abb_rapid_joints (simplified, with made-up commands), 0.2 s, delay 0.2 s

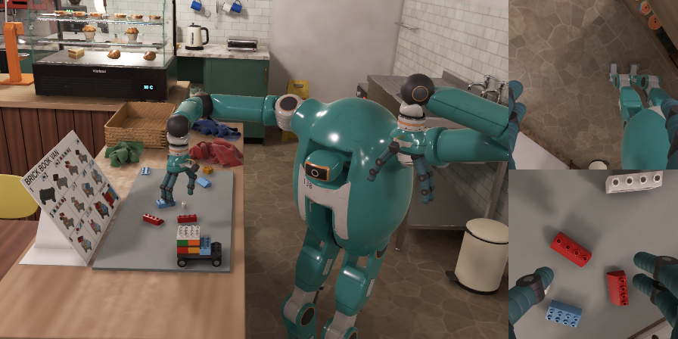R joints 64 77 -49 105 90 -92 34, 441 -334 120, 0 2 -100, 99 13 0, 76, tips 0 -47 145, 12 46 146, -12 46 146. L joints 104 101 -58 124 -54 107 -36, 285 319 341, 0 0 -100, 0 -100 0, 126, tips 0 75 145, 12 -74 147, -12 -74 147. Torso joints 482. Base. Camera 1292 769 807, -68 -62 -39, -69 72 5
T_ROB_R: MoveAbsJ [63.9,76.9,-49.1,104.7,90.1,-92.2,34.4], v10, fine, tool0;
T_ROB_R: g_MoveTo 76.0;
T_ROB_R: Set_thumb [0.0,-47.1,145.2];
T_ROB_R: Set_index [11.5,46.0,146.1];
T_ROB_R: Set_middle [-11.5,46.0,146.0];
T_ROB_L: MoveAbsJ [104.2,101.3,-58.4,123.6,-54.4,106.8,-36.4], v10, fine, tool0;
T_ROB_L: g_MoveTo 126.1;
T_ROB_L: Set_thumb [0.0,75.1,145.4];
T_ROB_L: Set_index [11.5,-74.0,146.6];
T_ROB_L: Set_middle [-11.5,-74.0,146.6];
Set_torso [481.8];
Set_base [0.0,0.0,0.0];

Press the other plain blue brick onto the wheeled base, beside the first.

T_ROB_R: MoveAbsJ [51.7,89.9,-46.8,103.4,93.1,-82.8,39.7], v300, fine, tool0;
T_ROB_R: g_MoveTo 76.3;
T_ROB_R: Set_thumb [0.0,-47.7,145.2];
T_ROB_R: Set_index [11.5,46.3,146.1];
T_ROB_R: Set_middle [-11.5,46.4,146.0];
T_ROB_L: MoveAbsJ [104.1,101.2,-58.4,123.6,-54.5,106.8,-36.4], v10, fine, tool0;
Set_base [0.2,0.0,0.0];
